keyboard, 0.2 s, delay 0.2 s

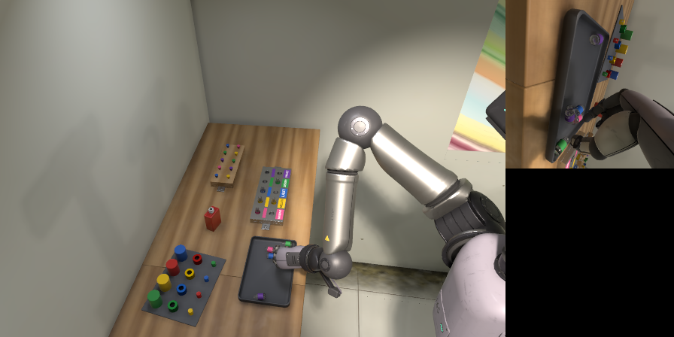R 38 848 619, -2 64 77, -100 5 -7, 13, tips 12 22 104, 13 58 105, 5 36 62, -8 34 55. Base. Camera 889, -4 66 75, 100 6 0

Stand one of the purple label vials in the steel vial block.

-
